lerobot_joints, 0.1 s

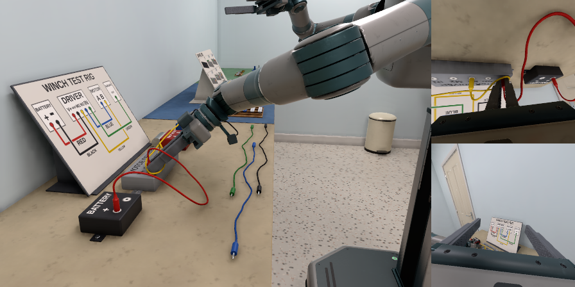R joints 68 58 -51 140 38 -46 -111, 592 -116 1267, 74 66 -7, 63 -73 -25, 128. L joints 72 53 -97 106 20 -70 97, 728 387 859, 71 29 -65, -38 93 0, 10. Torso joints 716. Camera 410 1128 1187, 20 -93 -32, -98 -21 0
{"right_j1.pos": 68.4, "right_j2.pos": 57.8, "right_j3.pos": -50.9, "right_j4.pos": 140.2, "right_j5.pos": 38.3, "right_j6.pos": -45.6, "right_j7.pos": -111.4, "right_grip.pos": 100, "left_j1.pos": 72.0, "left_j2.pos": 52.7, "left_j3.pos": -97.3, "left_j4.pos": 105.8, "left_j5.pos": 20.2, "left_j6.pos": -70.1, "left_j7.pos": 96.9, "left_grip.pos": 8, "t1.pos": 715.7}

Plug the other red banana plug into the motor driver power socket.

{"right_j1.pos": 68.3, "right_j2.pos": 57.9, "right_j3.pos": -50.8, "right_j4.pos": 140.3, "right_j5.pos": 38.3, "right_j6.pos": -45.6, "right_j7.pos": -111.4, "right_grip.pos": 100, "left_j1.pos": 72.1, "left_j2.pos": 52.8, "left_j3.pos": -97.3, "left_j4.pos": 106.1, "left_j5.pos": 20.2, "left_j6.pos": -70.3, "left_j7.pos": 96.8, "left_grip.pos": 16, "t1.pos": 715.8}
